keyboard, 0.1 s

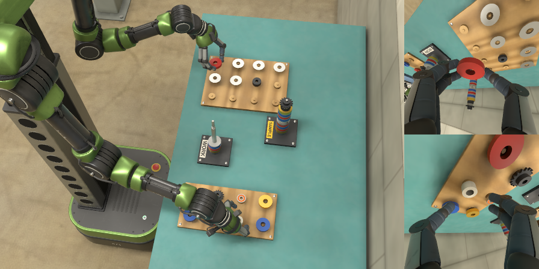R 34 1541 527, 29 88 37, -58 -14 80, 62, tips 0 -40 146, 12 39 147, -12 39 147. L -30 1437 1101, 28 87 -40, 70 10 71, 36, tips 0 27 144, 12 -29 146, -12 -25 145. Base. Camera 1604, -5 87 48, 100 6 0

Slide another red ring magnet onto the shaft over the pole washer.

L> a1 r10 s22 e1 x15
